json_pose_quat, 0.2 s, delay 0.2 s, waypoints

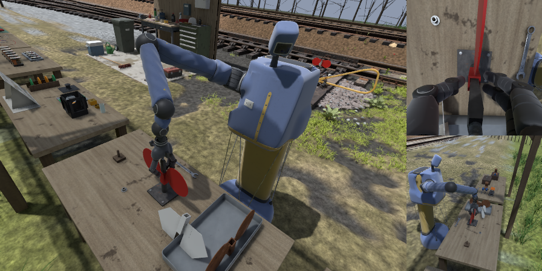R 723 -159 162, -1 0 -100, -100 0 1, 38, tips 0 -31 177, 15 29 178, -15 30 178. Base. Camera 1203 503 945, -63 -54 -56, -68 73 6
{"arm": {"position": [0.723, -0.159, 0.162], "rotation": [0.005, 0.706, -0.708, -0.004], "gripper": 0.038, "thumb": [0.000, -0.031, 0.177], "index": [0.015, 0.029, 0.178], "middle": [-0.015, 0.030, 0.178]}, "base": [0.000, 0.000, 0.000]}

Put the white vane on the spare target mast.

{"arm": {"position": [0.723, -0.159, 0.202], "rotation": [0.001, 0.704, -0.710, 0.000], "thumb": [0.000, -0.031, 0.176], "index": [0.015, 0.030, 0.178]}}
